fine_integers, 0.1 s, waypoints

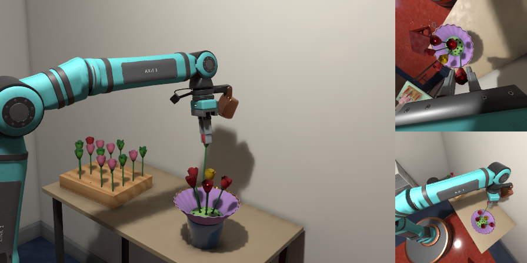R 598 -355 305, -14 -21 -97, 74 63 -24, 25. Base. Camera -539 -761 735, 88 34 -32, 38 -93 6
59831,-35479,30501,-12735,-28053,3917,2522,0,0,0

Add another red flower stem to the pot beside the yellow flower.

59137,-37370,27842,-12701,-28045,4061,2335,-17,-82,-1
